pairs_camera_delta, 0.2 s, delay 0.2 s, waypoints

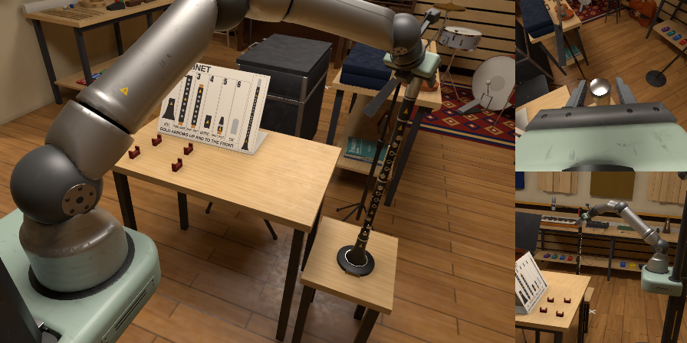R 402 -232 871, 55 17 82, 69 45 -56, 54. Base. Camera 1467, 6 -81 -58

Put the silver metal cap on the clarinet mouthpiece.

position x=-5 y=-2 z=-8 rotation rx=-0.1 ry=-0.1 rz=+0.2 | base forward=+0 left=+0 turn_left=+0.0
